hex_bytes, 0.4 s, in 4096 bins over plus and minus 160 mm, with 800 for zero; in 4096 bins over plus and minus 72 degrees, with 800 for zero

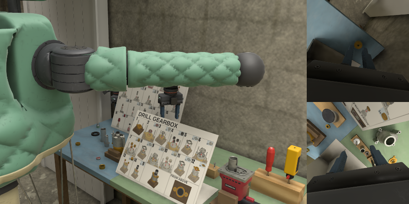R 87 559 1439, -1 100 0, 93 1 37, 65. L -220 713 1919, 0 100 0, 31 0 95, 25. Base. Camera 762, 0 32 95, 100 -1 0

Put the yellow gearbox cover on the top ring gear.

563B9997F7FB8028EC6897F87FB7F9800800800C6E800800800
